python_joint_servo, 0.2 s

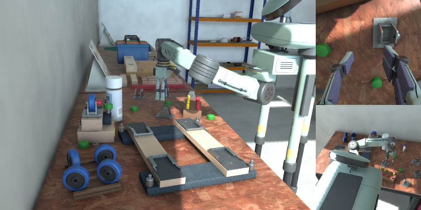R joints -31 110 78 108 -113 -95 -51, 627 -199 93, 0 0 -100, 49 87 0, 58. Torso joints 615. Base. Camera 865 1224 513, -14 -94 -31, -99 14 3
arm.servo_j([-0.549, 1.914, 1.358, 1.883, -1.966, -1.660, -0.881])
arm.gripper.move(0.058)
torso.move(0.615)
base.move(0.000, 0.000, 0.000)

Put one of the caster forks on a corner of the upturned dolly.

arm.servo_j([-0.572, 1.912, 1.346, 1.895, -1.969, -1.665, -0.874])
